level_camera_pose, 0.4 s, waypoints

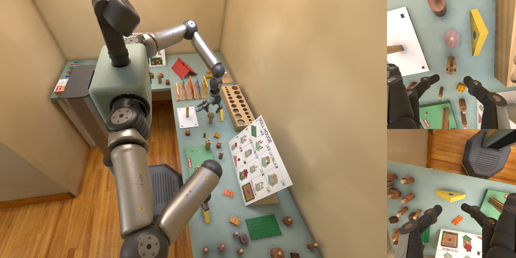R 48 848 276, -1 100 0, -41 -1 91, 37, tips 0 -28 145, 23 102 130, 0 27 147, -23 103 129. L 148 900 894, 0 100 0, 99 0 -13, 47, tips 0 33 145, 23 -100 131, 0 -31 147, -23 -100 131. Base. Camera 1035, 2 78 63, 100 -2 0
R512712319499600500459499591037t500500500i500500500m500500500r500500500 L537725474500600500599500487047t500500500i500500500m500500500r500500500 B500500500

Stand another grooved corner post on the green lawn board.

Ri500501499m500501500 L537727474500600500599500487047i500498498r500498498
